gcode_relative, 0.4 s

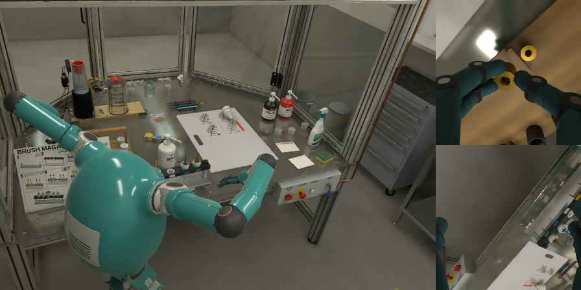R 244 -381 343, 4 41 -91, -20 90 39, 126, tips 0 -75 146, 12 74 147, -12 74 147. L 126 600 102, -9 -1 -100, -17 99 0, 11, tips 0 14 144, 12 -10 145, -12 -17 146. Base. Camera -732 -820 1334, 71 40 -58, 56 -82 11

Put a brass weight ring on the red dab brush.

T2 G91 G1 X64.8 Y-60.8 Z32.8 A-0.1 B0.4 C-5.5 S0.0
T2 M100 (thumb) 0.0 3.7 2.3
T2 M100 (index) 0.0 -2.2 0.8
T2 M100 (middle) 0.0 -3.8 2.0
